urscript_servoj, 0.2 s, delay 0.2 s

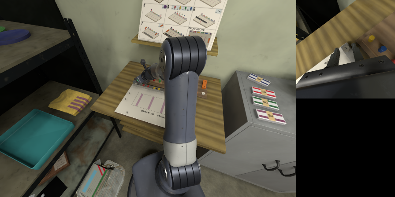R joints 7 35 91 62 30 93, 636 31 72, 62 37 -70, 51 -86 0, 38. Torso joints 379. Base. Camera 16 132 601, 63 -18 -76, -28 -96 0
servoj([0.1163, 0.6144, 1.5799, 1.0854, 0.5158, 1.6223])
rq_move(168)
set_torso([0.379])
set_base([0.000, 0.000, 0.0000])

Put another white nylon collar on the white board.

servoj([0.2711, 0.4384, 1.7529, 1.1034, 0.5398, 1.6164])
rq_move(167)
